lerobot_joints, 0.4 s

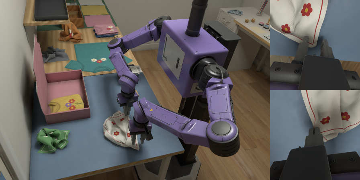R joints 63 14 96 106 -76 -117 33, 359 46 47, 0 0 -100, 100 10 0, 2. L joints 92 69 64 133 -83 -85 -6, 358 226 38, 3 -1 -100, -99 13 -3, 32. Torso joints 729. Base. Camera 632 825 896, -28 -71 -64, -95 31 7
{"right_j1.pos": 62.8, "right_j2.pos": 14.2, "right_j3.pos": 95.6, "right_j4.pos": 106.0, "right_j5.pos": -76.4, "right_j6.pos": -117.4, "right_j7.pos": 32.9, "right_grip.pos": 2, "left_j1.pos": 92.3, "left_j2.pos": 68.5, "left_j3.pos": 64.0, "left_j4.pos": 132.9, "left_j5.pos": -83.1, "left_j6.pos": -84.6, "left_j7.pos": -5.9, "left_grip.pos": 34, "t1.pos": 729.0, "forward.pos": 0.0, "left.pos": 0.0, "turn_left.pos": 0.0}

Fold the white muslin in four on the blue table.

{"right_j1.pos": 62.8, "right_j2.pos": 14.2, "right_j3.pos": 95.6, "right_j4.pos": 106.0, "right_j5.pos": -76.4, "right_j6.pos": -117.4, "right_j7.pos": 32.9, "right_grip.pos": 6, "left_j1.pos": 90.4, "left_j2.pos": 68.5, "left_j3.pos": 62.7, "left_j4.pos": 133.1, "left_j5.pos": -87.9, "left_j6.pos": -82.1, "left_j7.pos": -4.9, "left_grip.pos": 34, "t1.pos": 729.0, "forward.pos": 0.0, "left.pos": 0.0, "turn_left.pos": 0.0}
